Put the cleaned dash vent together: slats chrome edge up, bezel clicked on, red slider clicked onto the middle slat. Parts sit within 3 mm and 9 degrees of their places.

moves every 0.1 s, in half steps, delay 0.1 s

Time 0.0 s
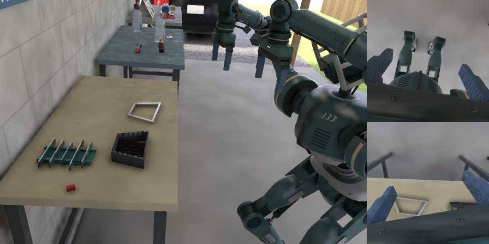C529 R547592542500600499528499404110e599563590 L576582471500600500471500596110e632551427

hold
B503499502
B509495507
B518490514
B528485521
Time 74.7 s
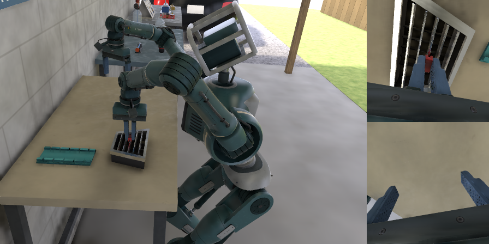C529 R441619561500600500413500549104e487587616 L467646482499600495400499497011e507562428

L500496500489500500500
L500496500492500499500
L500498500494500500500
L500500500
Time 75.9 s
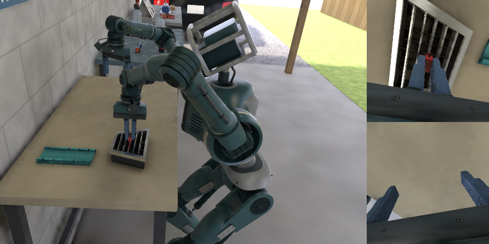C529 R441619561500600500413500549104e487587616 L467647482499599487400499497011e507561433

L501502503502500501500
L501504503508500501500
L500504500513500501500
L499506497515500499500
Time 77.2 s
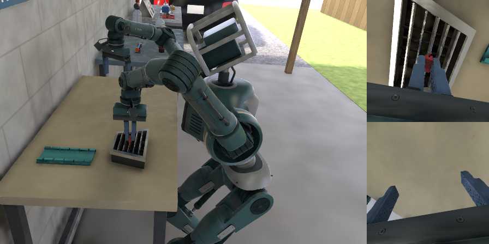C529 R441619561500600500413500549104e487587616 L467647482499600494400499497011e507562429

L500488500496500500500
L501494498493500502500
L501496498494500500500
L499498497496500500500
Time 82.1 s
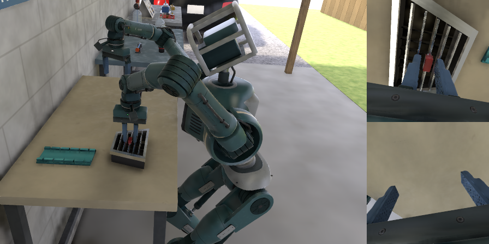C529 R441619561500600500413500549104e487587616 L467648482498600499400498498024e507563425

L502454501500500500540
L512442502500500500540
L523438507500500500540e533478498
L532438510500500500540e536476501
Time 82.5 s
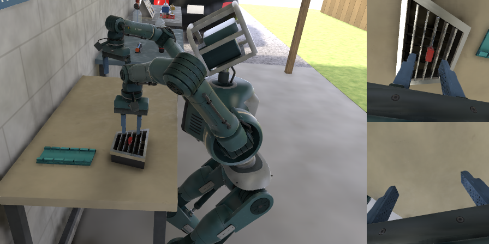C529 R441619561500600500413500549104e487587616 L469638482498600499400498498043e510562424

L536442512500500500540e535478499
L533448509500500500540
L527454508500500500540
L521464506501500498535
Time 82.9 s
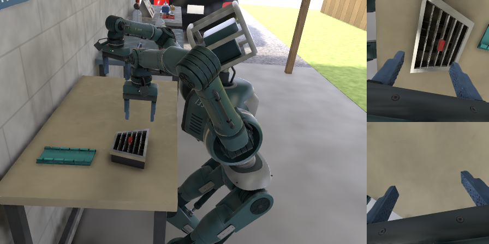C529 R441619561500600500413500549104e487587616 L476626484497600499400497498079e517557423

L516472504
L509484504
hold
hold
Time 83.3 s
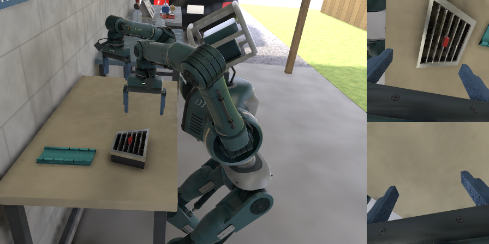C529 R441619561500600500413500549104e487587616 L479621485498600499400498498110e520556423

hold
hold
hold
hold
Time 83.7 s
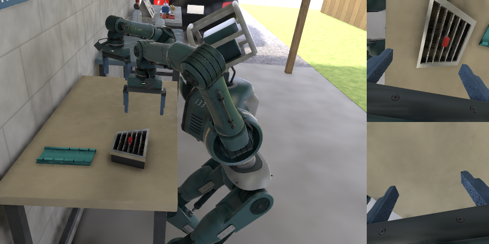C529 R441619561500600500413500549104e487587616 L479621485498600499400498498110e520556423

hold
hold
hold
hold
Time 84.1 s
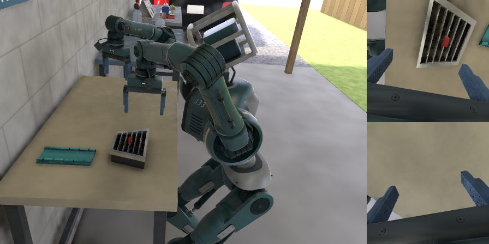C529 R441619561500600500413500549104e487587616 L479621485498600499400498498110e520556423

done
